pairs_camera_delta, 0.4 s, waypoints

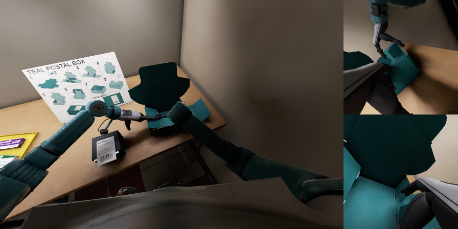R 39 12 620, 2 53 85, 22 -83 52, 96, tips 16 -19 120, 21 105 125, 4 109 124. L -175 58 621, 12 53 84, -94 32 -7, 92, tips 15 12 123, 16 -139 102, 6 -51 81. Base. Head -6 54. Camera 1416, 0 -59 -81

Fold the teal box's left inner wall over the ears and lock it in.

R: position x=+0 y=+0 z=+0 rotation rx=+0.0 ry=+0.0 rz=+0.0 thumb thumb_x=+1 thumb_y=+4 thumb_z=+1 index index_x=+0 index_y=+4 index_z=-2 middle middle_x=+0 middle_y=+0 middle_z=+0 | L: position x=+0 y=+0 z=+1 rotation rx=+0.0 ry=-0.2 rz=+0.3 grip=-1 thumb thumb_x=+0 thumb_y=+0 thumb_z=+0 index index_x=+2 index_y=+2 index_z=+2 middle middle_x=+0 middle_y=-2 middle_z=+2
